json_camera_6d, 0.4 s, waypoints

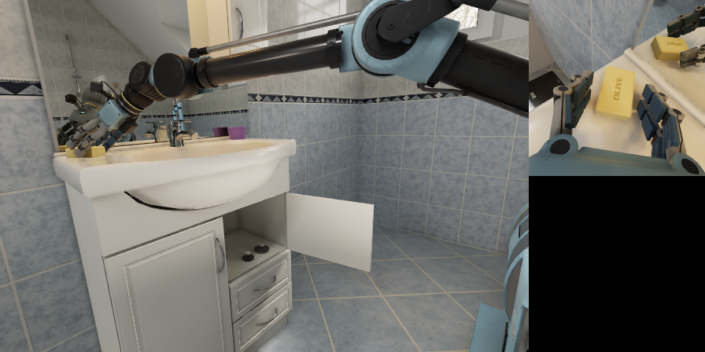R -479 -84 708, -76 61 22, 11 -22 97, 78. Camera 532, -4 -98 -21
{"arm": {"position": [-0.479, -0.084, 0.708], "rotation": [-0.637, -0.764, -0.101, 0.109, -0.219, 0.970], "gripper": 0.078}}

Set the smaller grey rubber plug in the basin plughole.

{"arm": {"position": [-0.450, -0.109, 0.695], "rotation": [-0.635, -0.765, -0.104, 0.117, -0.228, 0.967], "gripper": 0.051}}
